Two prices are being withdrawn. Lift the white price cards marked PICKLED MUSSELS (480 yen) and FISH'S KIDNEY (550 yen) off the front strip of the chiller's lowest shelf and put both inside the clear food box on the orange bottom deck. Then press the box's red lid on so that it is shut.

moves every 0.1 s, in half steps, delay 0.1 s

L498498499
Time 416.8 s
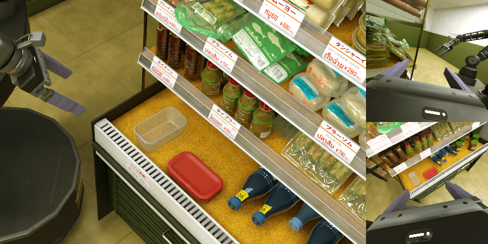C549 R456738474563575522535498406110e343657495 L478719596507511401400495492110e390695667

R498504499 L499502497
R499512497e500512500 L499512497e500512500
R501524498e500526500 L499524497e500526500
R500534500e499538502 L500534500e500536500
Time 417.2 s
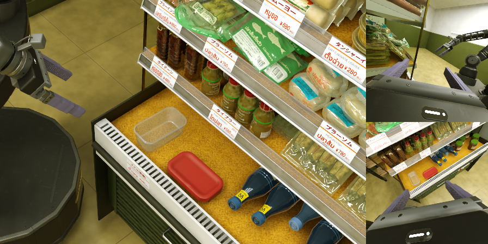C549 R456740474563575522535498406110e344658495 L478722595507511401400495492110e390696667

R498544499e500540500 L500542500e502542501
R499550497e501540496 L498550499e501546503
R499548497e501540496 L499548497e501544503
R498542499e500540500 L499542497e500542500
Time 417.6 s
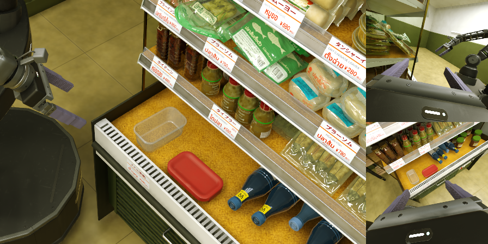C549 R456750474563575522535498406110e344666494 L478732596507511401400495492110e390705668

R500538500e500540500 L499538497e500538500
R501538498e500540500 L500538500e500540500
R499540497e500542500 L500538500e500540500
R498540499e500542500 L498538499e500540500
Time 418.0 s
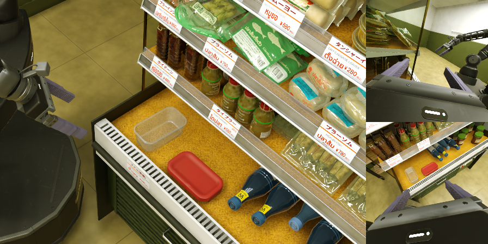C549 R456760474563575522535498406110e344675494 L478741596507511401400495492110e390714668

R498540499e500540500 L499538497e500540500
R500538500e500540500 L499538497e500540500
R501538498e499540502 L498536499e500538500
R499538497e499542502 L500536500e500538500
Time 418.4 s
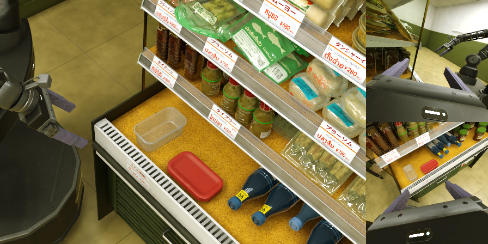C549 R456769474563575522535498406110e344684494 L478750595507511401400495492110e390723668

R498538499e499542502 L501538498e500540500
R500540500e500540500 L499540497e500542500
R501536498e499540502 L498536499e500538500
R499528497e496542505 L500528500e499534497
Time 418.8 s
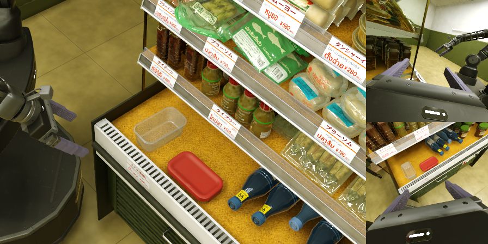C549 R456777474563575522535498406110e344693494 L478759595507511401400495492110e390732668

R498514499e496528505 L500514500e499522497
hold
hold
hold
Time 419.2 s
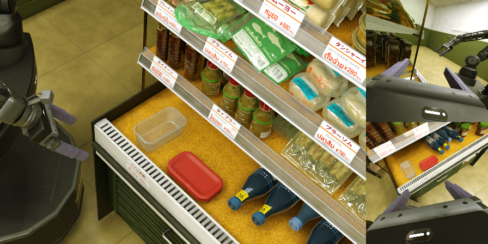C549 R456780474563575521535498406110e343699495 L478761596507511401400495492110e390737667

hold
hold
R519500518503496497500
R542498537505494493500
R563496555506490489500
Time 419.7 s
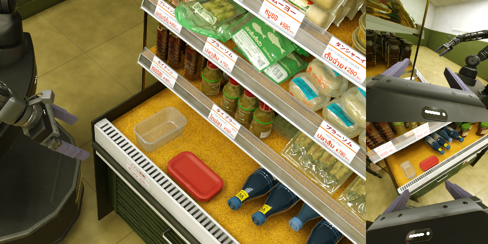C549 R458780475563574523536498407110e344699493 L478761596507511401400495492110e390737667

R573492568509488486500
R578492572510488485500 L499500497
R580492572510488485500
R577492575510486485500
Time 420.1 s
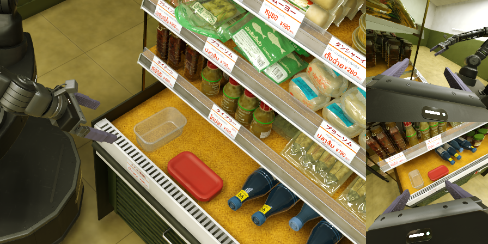C549 R473779489567567533544500410110e353697481 L478762596507511401400495492110e390737667

R574492583511486483500
R563494589513484481500
R552494594514482480500
R542496599514482480500
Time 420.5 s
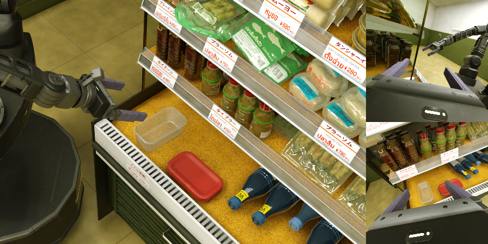C549 R489778508569556546554502416110e370696470 L478762595508512401400495492110e390737667

R533496602515482478500
R528496596513484477500
R526498586512486479500
R523502560509490486500
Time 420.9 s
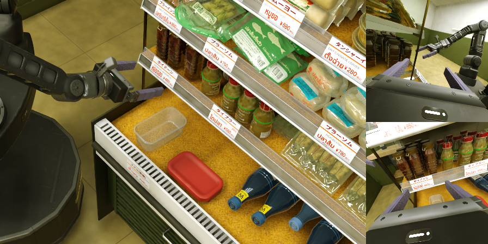C549 R497778530569540560565501424110e388695471 L478762596508512401400495492110e390737667

R519504535
R512502515
R501500503
hold
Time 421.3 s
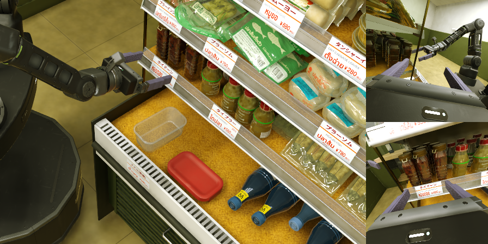C549 R502779540568534564568500427110e399696474 L478762596507511401400495492110e390737667

hold
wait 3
R497498497
hold
hold
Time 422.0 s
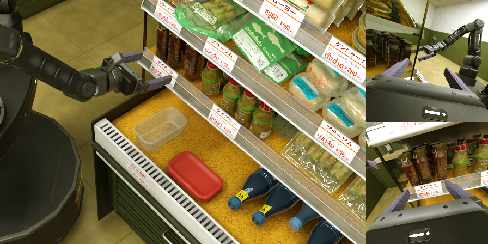C549 R501779540569534564568500427110e398696474 L478762596507511401400495492110e390737667

hold
R508504507
R519512518
R526516522
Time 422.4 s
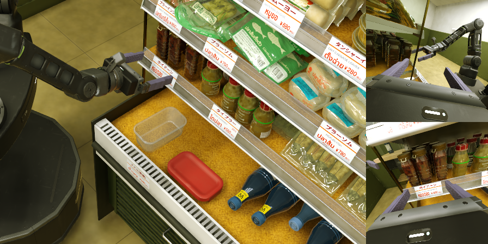C549 R503780541569534564568500427110e400697474 L478762596507511401400495492110e390737667

R526514522
R521510518
R514506514
R507502509
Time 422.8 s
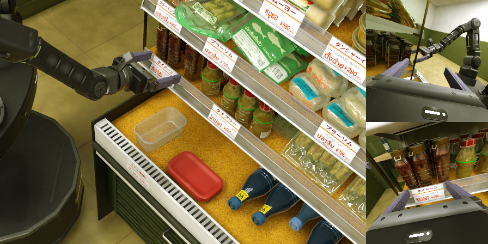C549 R508783545569534564568500427110e408698477 L478762596507511401400495492110e390737667

R504502506
hold
hold
R503502503500500500486
hold
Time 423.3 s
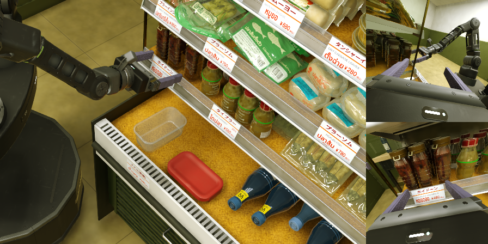C549 R509783546569534564568500427110e409699478 L478762595507511401400495492110e390737667

hold
hold
hold
hold
R503498503503502503500
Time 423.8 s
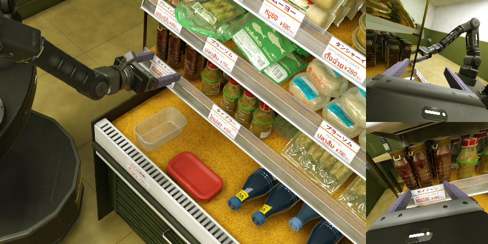C549 R509783546569534564568500427100e410699478 L478762595507511401400495492110e390737667

R504494506509504510500
R505492504514506514500
R506490507516508514500
R504494506511506511500
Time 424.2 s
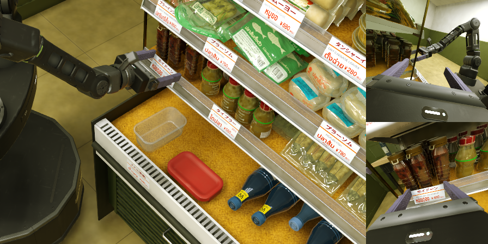C549 R509782546569534564566509425099e409699478 L478762595507511401400495492110e390737667

R504498506505506504500
R504498508497502497500
R504494508491496490500
R504490508486492486500
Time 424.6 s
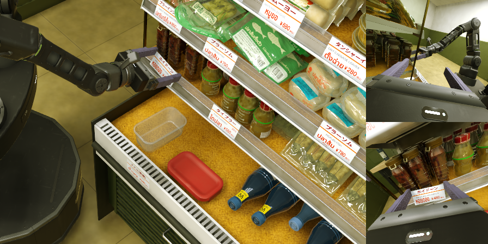C549 R510782547571534562561514422100e408698478 L478762595507511401400495492110e390737667

R506488507485490484500
R504490506490490488500
R504494506498492495500
R502496505501492498500
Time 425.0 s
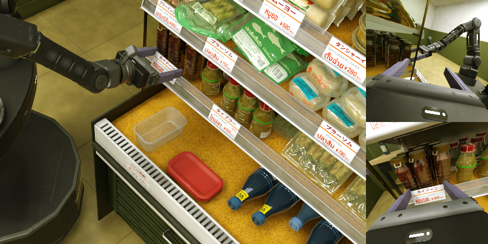C549 R510780547571534562566500425099e407698479 L478762595507511401400495492110e390737667

hold
hold
hold
R492486493
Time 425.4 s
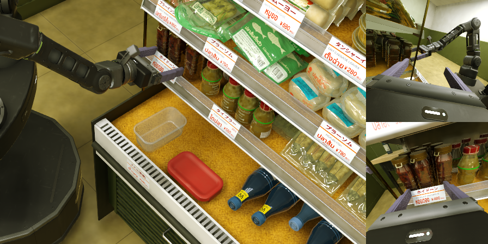C549 R511780548569534564568500427099e408698478 L478762596507511401400495492110e390737667

R482474485
R464474465498496499500
R454482453494492498500
R457502454488484493500
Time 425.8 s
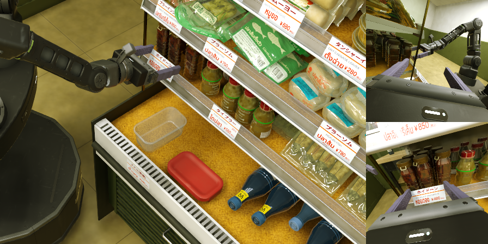C549 R507776544568534565569499428099e402697475 L478762596507511401400495492110e390737667

R467522462482476491500
R474532467480472490500
R474534467481472489500
R473534469481472489500
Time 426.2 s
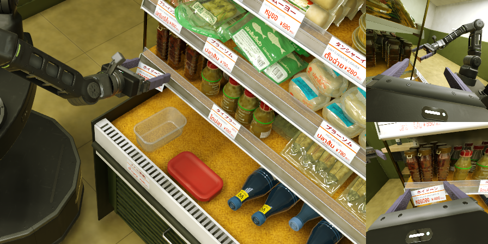C549 R499779535560538571579486441099e398697472 L478762596507511401400495492110e390737667

R475536469480472490500
R479536471480472490500
R482534474481474489500
R487534478481474489500
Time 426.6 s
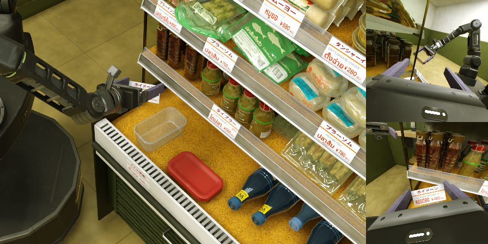C549 R494787529547545576588472462099e401698471 L478762595507511401400495492110e390737667

R492534482480472490500
R497534486478472490500
R500534489479474488500
R503534493481474489500
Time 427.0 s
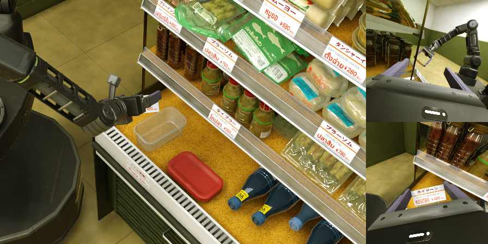C549 R493795525535553577591460486099e408700471 L478762595507511401400495492110e390737667

R508534496481474489500
R513534500481472489500
R516534502481472489500
R518534503481474489500
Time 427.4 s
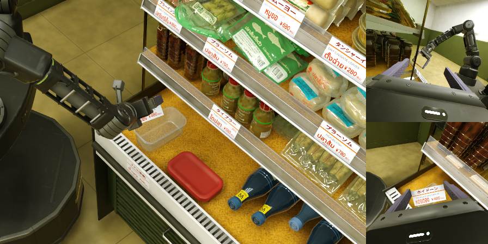C549 R494803524524562575587452512099e416704473 L478762595507511401400495492110e390737667

R518532504481474489500
R518530504481476489500
R516528504483478489500
R512522502488484493500
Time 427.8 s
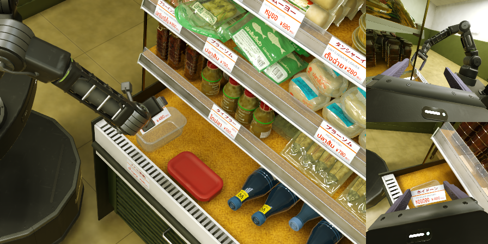C549 R499811525515571569578449536099e424708477 L478762596507511401400495492110e390737667

R508512501491490495500
R503504499
hold
R498500499500500500500
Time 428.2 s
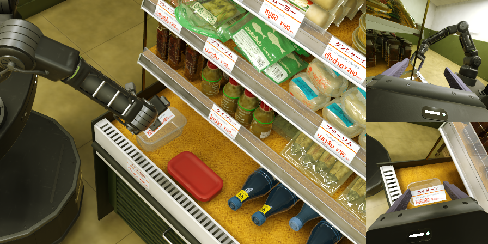C549 R501814525512575565572449547099e427710479 L478762596507511401400495492110e390737667

hold
R500500500
R507510511
R512522524500498500500
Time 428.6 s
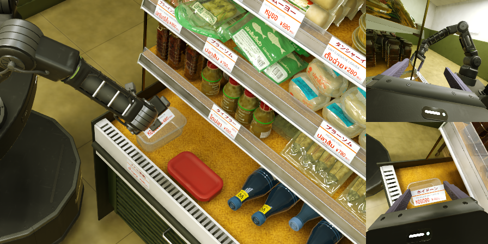C549 R501814526512575565572449547099e427710479 L478762596507511401400495492110e390737667

R516528527
R514530525499500502500
R513534518
R510534514497500501500
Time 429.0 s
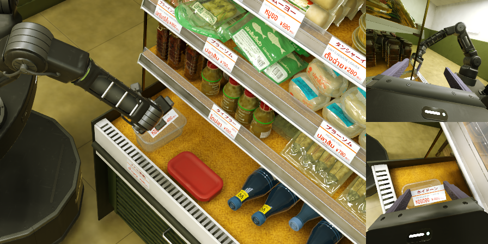C549 R504821531510576565572450548099e433714482 L478762596507511401400495492110e390737667

R510532512496500500500
R508532512495498502500
R504530506492498505500
R501524503486498508500
